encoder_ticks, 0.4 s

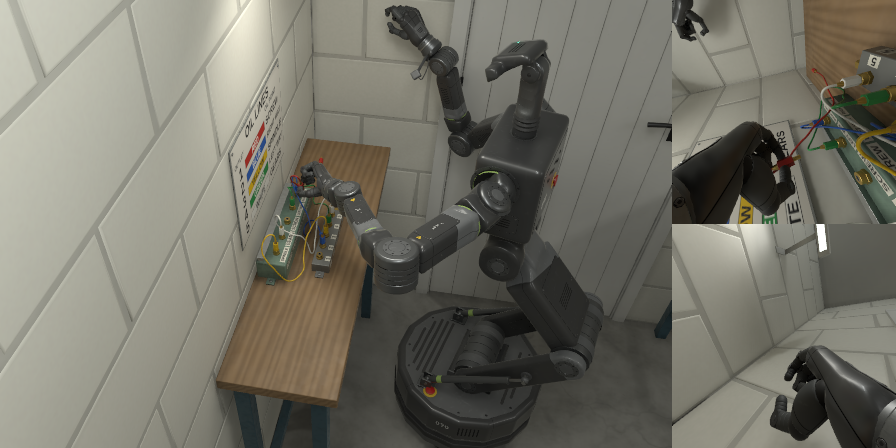R joints 42 20 2 126 3 -42 -7, 533 -296 432, 96 -27 -2, 10 30 95, 12, tips 17 28 106, 17 66 108, 6 44 74, -10 40 66, -22 40 60. L joints 121 75 -126 124 12 -21 16, 530 265 179, 88 19 -43, -27 95 -14, 1, tips 18 -36 106, 18 -58 107, 6 -45 63, -10 -44 56, -22 -42 51. Torso joints 285. Base. Camera -193 1398 1296, 34 -64 -69, -88 -47 0
2525,2275,2075,3486,2086,1568,1971,12,17,28,106,17,66,108,6,44,74,-10,40,66,-22,40,60,3420,2896,612,3464,2184,1804,2233,1,18,-36,106,18,-58,107,6,-45,63,-10,-44,56,-22,-42,51,285,0,0,2048

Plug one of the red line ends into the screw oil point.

2525,2275,2076,3487,2086,1568,1971,12,17,28,107,17,66,108,6,44,74,-10,40,65,-21,40,60,3188,2922,762,3331,2021,1976,2225,0,19,-44,102,21,-50,104,6,-45,62,-10,-44,55,-22,-42,50,284,0,0,2048
